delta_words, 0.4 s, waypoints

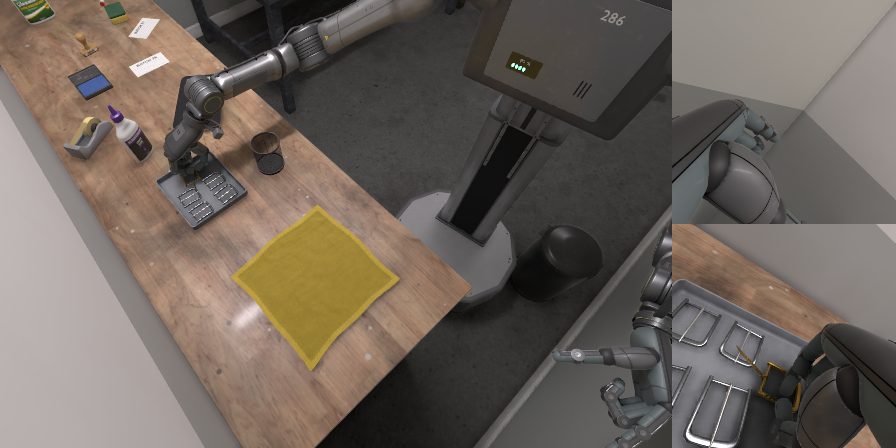R -431 834 640, 0 100 0, -87 0 -49, 0, tips 20 43 128, 22 65 130, 8 53 75, -12 50 68, -27 50 61. L 382 626 26, -93 27 -24, -23 8 97, 83, tips 18 13 147, 18 -124 148, 7 -52 88, -12 -48 79, -26 -46 71. Camera 846, -2 88 48, 100 2 0

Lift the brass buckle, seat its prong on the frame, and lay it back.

R left 5 up 8 near 2 tipnear 3 ccw 1 tipright 2 open 21t499483500i497518500m500497511r500498509l501497507 L right 0 open 1t500500500i501500500m500500501r501500500l500500500
